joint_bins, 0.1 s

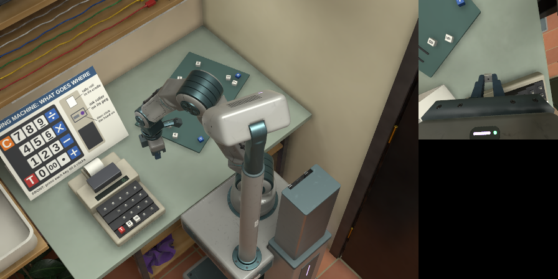R joints -46 18 -28 131 15 33 -64, 400 135 105, 1 0 -100, -94 33 -1, 17. Torso joints 540. Base. Camera -530 623 1674, 45 -35 -82, -65 -76 -3

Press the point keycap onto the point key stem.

114 124 131 131 124 128 136 19 128 128 128 128
